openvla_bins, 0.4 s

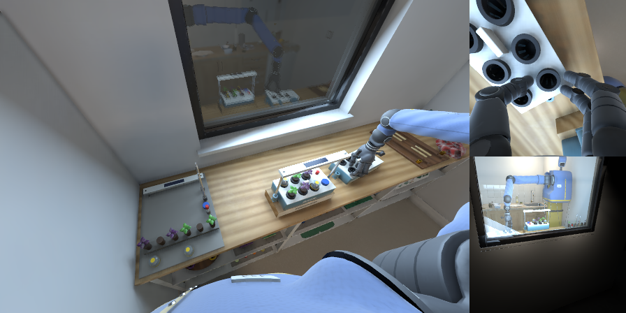R 722 74 995, 1 68 74, -19 73 -66, 53, tips 0 -38 177, 15 39 178, -15 36 178. Base. Camera 885, -1 -68 -74

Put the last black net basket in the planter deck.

114 110 114 128 128 128 73 128 132 128 128 124 128 128 124 128 128 128 128
